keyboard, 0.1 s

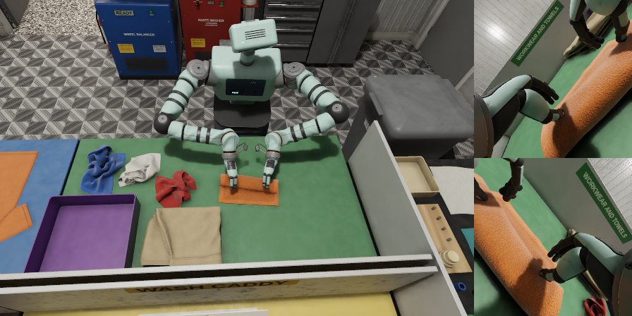R 34 1105 647, -1 98 -21, 11 -20 -97, 26, tips 13 20 105, 18 59 105, 4 59 105. L 184 1103 645, -2 90 -43, 20 42 88, 20, tips 13 -25 104, 18 -57 105, 3 -58 105. Base. Camera 1953, 4 81 58, 100 -5 0

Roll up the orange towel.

R> w1 x2 middle 0 -1 0 L> w1 k1 x2 index 0 -1 0
